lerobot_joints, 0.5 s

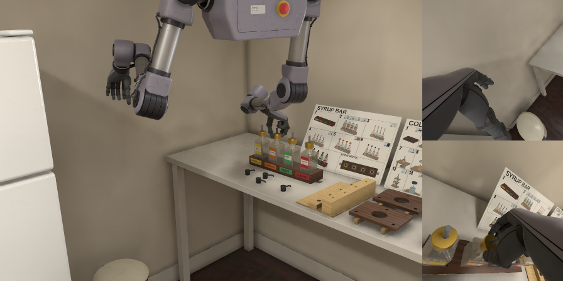R joints -4 -6 80 -43 -83 105, 355 -334 167, 1 1 -100, -12 -99 -1, 29, tips 15 24 124, 22 69 125, 5 68 125, -12 43 56, -28 40 51. L joints -5 20 128 15 -84 13, 430 331 396, 0 0 -100, -100 0 0, 96, tips 15 12 123, 26 -105 124, 5 -106 125, -16 -106 122, -40 -102 103. Torso joints 732. Base. Camera -1183 706 703, 87 -40 -29, -43 -90 -4
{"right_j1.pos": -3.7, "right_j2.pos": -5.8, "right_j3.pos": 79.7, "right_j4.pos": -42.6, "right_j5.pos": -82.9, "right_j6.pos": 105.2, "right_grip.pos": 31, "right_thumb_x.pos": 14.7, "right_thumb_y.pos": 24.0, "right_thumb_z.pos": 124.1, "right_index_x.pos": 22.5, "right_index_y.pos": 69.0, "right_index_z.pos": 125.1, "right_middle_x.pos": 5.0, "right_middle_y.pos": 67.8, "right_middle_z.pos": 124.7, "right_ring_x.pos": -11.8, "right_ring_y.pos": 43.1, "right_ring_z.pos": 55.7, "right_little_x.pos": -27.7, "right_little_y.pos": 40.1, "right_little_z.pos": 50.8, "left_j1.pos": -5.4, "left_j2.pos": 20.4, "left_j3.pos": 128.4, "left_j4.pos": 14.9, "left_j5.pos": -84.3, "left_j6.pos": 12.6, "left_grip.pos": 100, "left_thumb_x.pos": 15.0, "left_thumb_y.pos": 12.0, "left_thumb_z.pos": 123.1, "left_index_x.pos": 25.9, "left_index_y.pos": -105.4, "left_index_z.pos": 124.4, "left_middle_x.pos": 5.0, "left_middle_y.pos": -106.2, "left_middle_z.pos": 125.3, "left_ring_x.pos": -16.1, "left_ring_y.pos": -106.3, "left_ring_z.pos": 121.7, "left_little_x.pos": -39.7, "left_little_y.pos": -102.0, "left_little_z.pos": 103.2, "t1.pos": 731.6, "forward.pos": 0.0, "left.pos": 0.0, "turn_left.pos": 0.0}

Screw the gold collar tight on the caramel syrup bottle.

{"right_j1.pos": 10.3, "right_j2.pos": -2.4, "right_j3.pos": 66.4, "right_j4.pos": -23.7, "right_j5.pos": -107.3, "right_j6.pos": 144.6, "right_grip.pos": 15, "right_thumb_x.pos": 18.7, "right_thumb_y.pos": 47.9, "right_thumb_z.pos": 117.1, "right_index_x.pos": 21.4, "right_index_y.pos": 57.0, "right_index_z.pos": 122.1, "right_middle_x.pos": 5.0, "right_middle_y.pos": 56.2, "right_middle_z.pos": 120.1, "right_ring_x.pos": -11.6, "right_ring_y.pos": 43.2, "right_ring_z.pos": 55.7, "right_little_x.pos": -27.5, "right_little_y.pos": 40.2, "right_little_z.pos": 50.7, "left_j1.pos": -5.3, "left_j2.pos": 20.5, "left_j3.pos": 128.4, "left_j4.pos": 15.1, "left_j5.pos": -84.4, "left_j6.pos": 12.6, "left_grip.pos": 100, "left_thumb_x.pos": 15.0, "left_thumb_y.pos": 11.9, "left_thumb_z.pos": 123.1, "left_index_x.pos": 25.9, "left_index_y.pos": -105.4, "left_index_z.pos": 124.4, "left_middle_x.pos": 5.0, "left_middle_y.pos": -106.2, "left_middle_z.pos": 125.3, "left_ring_x.pos": -16.1, "left_ring_y.pos": -106.3, "left_ring_z.pos": 121.7, "left_little_x.pos": -39.7, "left_little_y.pos": -102.0, "left_little_z.pos": 103.2, "t1.pos": 731.5, "forward.pos": -0.2, "left.pos": 0.1, "turn_left.pos": 0.0}
